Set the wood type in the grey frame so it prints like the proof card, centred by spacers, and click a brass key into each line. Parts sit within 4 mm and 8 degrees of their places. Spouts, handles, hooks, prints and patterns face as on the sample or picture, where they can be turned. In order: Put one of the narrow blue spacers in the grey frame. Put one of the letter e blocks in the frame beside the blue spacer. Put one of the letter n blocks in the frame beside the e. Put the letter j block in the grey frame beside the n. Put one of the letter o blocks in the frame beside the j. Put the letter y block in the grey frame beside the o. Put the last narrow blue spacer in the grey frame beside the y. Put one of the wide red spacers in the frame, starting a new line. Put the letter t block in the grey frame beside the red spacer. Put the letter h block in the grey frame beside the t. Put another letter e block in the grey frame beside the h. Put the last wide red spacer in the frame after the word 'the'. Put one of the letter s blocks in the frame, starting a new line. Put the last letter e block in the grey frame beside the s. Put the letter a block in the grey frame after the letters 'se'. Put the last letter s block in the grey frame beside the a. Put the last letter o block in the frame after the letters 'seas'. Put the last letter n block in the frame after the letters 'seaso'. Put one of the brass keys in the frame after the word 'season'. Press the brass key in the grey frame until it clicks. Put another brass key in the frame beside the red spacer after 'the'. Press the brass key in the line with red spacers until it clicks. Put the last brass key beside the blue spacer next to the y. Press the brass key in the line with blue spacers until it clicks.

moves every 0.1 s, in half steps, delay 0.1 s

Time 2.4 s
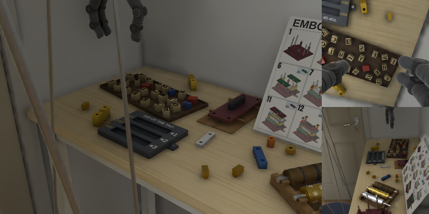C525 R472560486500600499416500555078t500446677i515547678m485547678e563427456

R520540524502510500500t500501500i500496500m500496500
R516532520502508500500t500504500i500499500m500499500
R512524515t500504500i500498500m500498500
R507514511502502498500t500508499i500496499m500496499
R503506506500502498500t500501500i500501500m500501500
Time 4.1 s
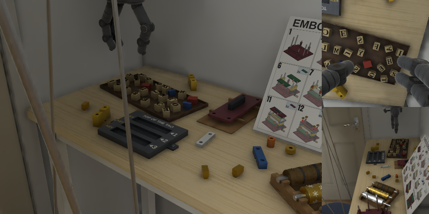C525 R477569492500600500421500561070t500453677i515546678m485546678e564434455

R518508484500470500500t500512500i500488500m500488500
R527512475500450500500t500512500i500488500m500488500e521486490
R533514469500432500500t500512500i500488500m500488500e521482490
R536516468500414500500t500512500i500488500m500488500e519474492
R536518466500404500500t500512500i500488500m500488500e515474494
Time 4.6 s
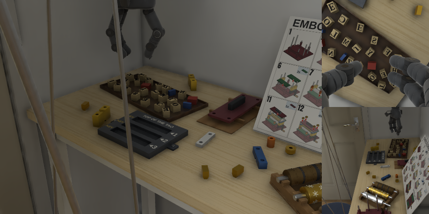C525 R484573486500600500401500514036t500471677i515529678m485529678e568429453

R535516470500400500500t500512500i500488500m500488500e515472494
R533516469500398500500t500502499i500498499m500498499e508470497
R531516471500398500500t500506498i500495499m500495499
R529514471500398500500t500501500i500499500m500499500
R531514471498400498500t500505499i500496499m500496499e498470504
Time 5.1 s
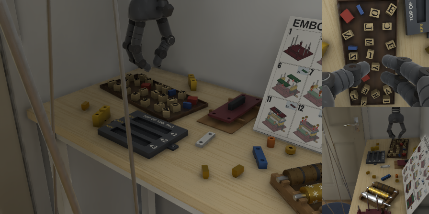C525 R493578479501600500423500436016t500481676i515519677m485519677e570423452

R531512473498400498500t500507498i500495499m500495499e491468507
R529512473498398500500t500501501i500498501m500498501e491470505
R531514471500398500500t500499500i500500501m500500501e494474503
R533516471500398500500t500503499i500497499m500497499e496474502
R533514469498400500500t500498501i500499500m500499500e489476505
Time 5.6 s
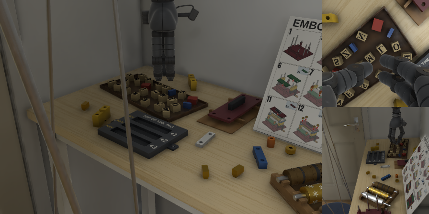C525 R503583471502600500515499401008t500485675i515516678m485516678e568413453

R534514467498404500500i500500501m500500501e489476505
R533516469498410500500e502490498
R533518469498424500500i500501500m500501500e534520481
R531512473498438500500e553534469
R524508480500458500500e549532471
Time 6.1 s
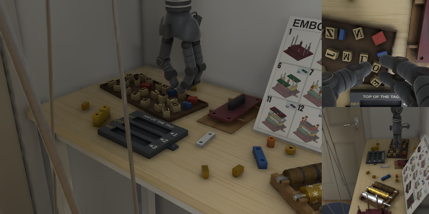C525 R511587464503600499575497434011t500483677i515516678m485516678e569411452

R512508485500476500500
R507500495500490500500e519514488
R498498500500500500500
hold
hold
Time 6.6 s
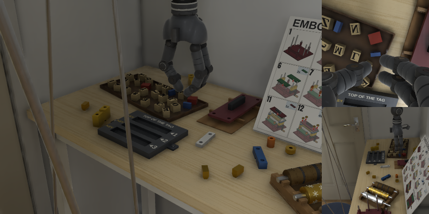C525 R513588462502600499584497446011t500482677i515516678m485516678e575415449

hold
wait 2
R500498502 B499500500
R503498506 B497501500
R505498509 B495502500
R505496509 B494503500
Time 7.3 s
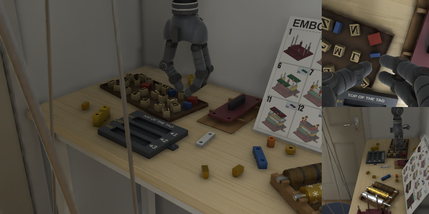C525 R514588462502600499584498445011t500482677i515516678m485516678e575415448

R507496511 B492504500
R510496515 B490504500
R512498517 B488504500
R514498520 B488505500
R518498520 B487506500
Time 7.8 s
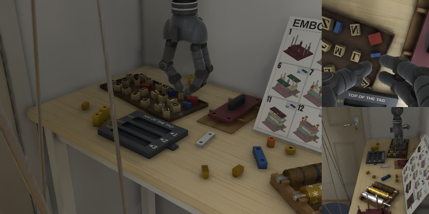C525 R514588462502600499584497445011t500482677i515516678m485516678e573414444

R518498522 B486506500
R518498524 B485506500
R518496524 B484506500
R520496524 B484506500
R520498522 B485506500
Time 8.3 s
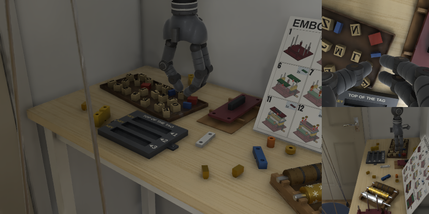C525 R513588462502600499584498445011t500482677i515516678m485516678e568413435

R518498522 B486506500
R516498522e500498500 B486505500
R516498522 B487505500
R514498518 B488505500
R510496515 B489504500
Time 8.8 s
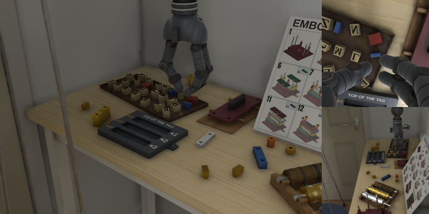C525 R514588462502600499584497445011t500482677i515516678m485516678e564413430

R509496513 B491503500
R507498511 B493503500
R505498509 B495503500
R502498504 B496502500
R500498502
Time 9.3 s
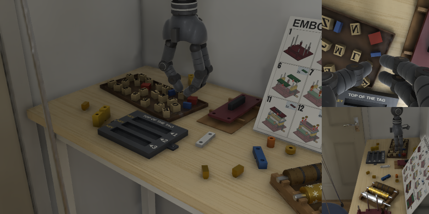C525 R513588462502600499584497445011t500482677i515516678m485516678e561413426

hold
hold
R502508500500498500500e506520501
R504520502500494500500e509534495
R502526502e511544495
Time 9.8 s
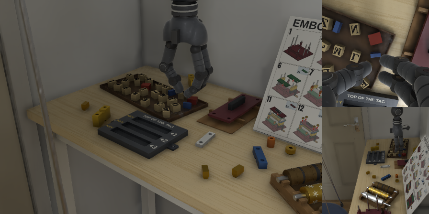C525 R514591462502600499585497447011t500482677i515516678m485516678e562416425

R500524500500496498500e509542493
R500520498e511540491
R500512500500500500500e515532488
R498510498e513532489
R498502500e513522489
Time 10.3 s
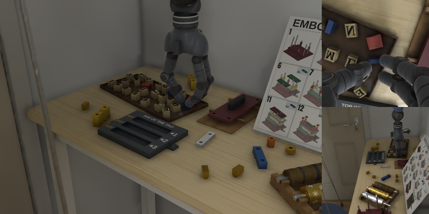C525 R514596462503600498585497448011t500482677i515516678m485516678e565424423

Re507516493
R496498500
hold
Rt500504500i500496500m500496500
Rt500505500
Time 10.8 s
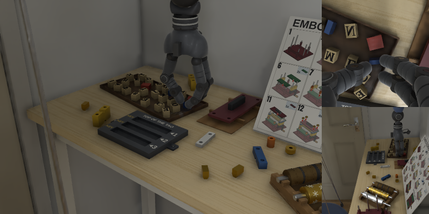C525 R514596463503600498585497448010t500483677i515515678m485515678e566426422

Rt500505500i500495500m500495500
Rt500505500i500495500m500495500
Rt500505500i500495500m500495500
Rt500501500i500499500m500499500
Rt500503498i500497498m500498499
